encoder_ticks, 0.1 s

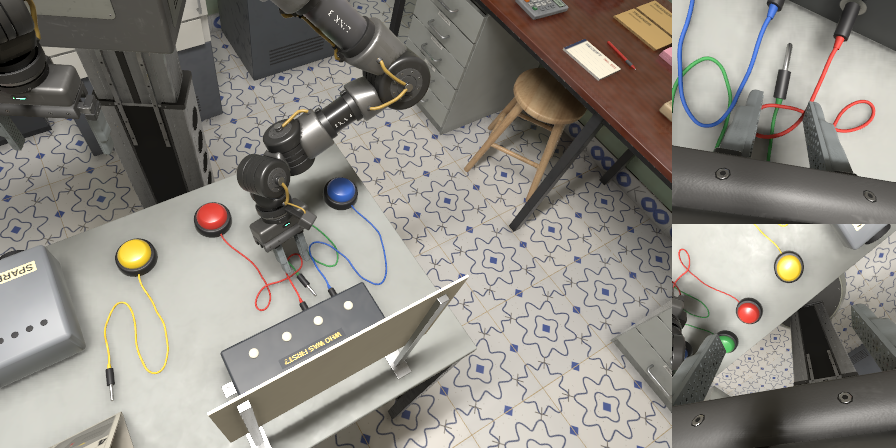R joints 117 -10 -94 119 -69 19 -138, 313 52 413, 0 0 -100, 0 -100 0, 110. L joints -3 54 -62 121 33 -78 78, 311 377 61, 37 29 -88, 63 -78 0, 36. Torso joints 914. Camera 758 385 965, -51 7 -86, 1 100 8
3381,1932,980,3407,1266,2261,481,110,2019,2657,1344,3427,2428,1157,2930,36,914

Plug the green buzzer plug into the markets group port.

3381,1932,980,3408,1266,2261,481,110,2016,2657,1346,3428,2425,1156,2932,36,914
